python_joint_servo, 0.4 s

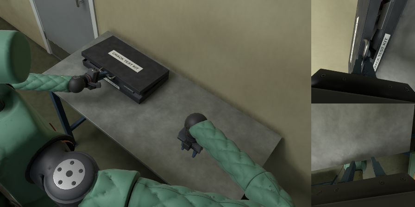R joints 96 67 -121 129 75 -68 65, 548 -320 200, -1 1 -100, 0 -100 -1, 46. L joints 4 56 -39 120 -22 -47 -11, 679 346 105, 92 1 -39, -39 0 -92, 10. Torso joints 885. Base. Camera -34 -569 1317, 49 37 -79, 64 -77 3
right.servo_j([1.672, 1.162, -2.113, 2.260, 1.309, -1.192, 1.136])
right.gripper.move(0.046)
left.servo_j([0.070, 0.985, -0.676, 2.091, -0.383, -0.822, -0.192])
left.gripper.move(0.010)
torso.move(0.885)
base.move(0.000, 0.000, 0.000)

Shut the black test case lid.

left.servo_j([0.061, 0.969, -0.687, 2.062, -0.388, -0.811, -0.195])
left.gripper.move(0.007)
